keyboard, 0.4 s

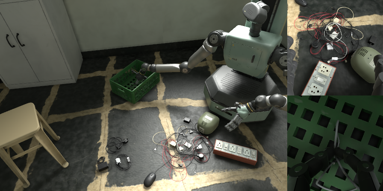R -202 1337 1578, -47 87 12, 24 0 97, 0, tips 0 -10 146, 23 88 140, 0 4 148, -23 88 140. L 429 1098 877, -77 64 3, 5 1 100, 126, tips 0 76 145, 23 -74 147, 0 -74 147, -23 -74 147. Camera 1405, -7 69 72, 100 9 0

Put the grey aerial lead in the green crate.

R> z14 thumb 0 -15 2 index 0 13 -10 middle 0 20 3 ring 0 13 -10
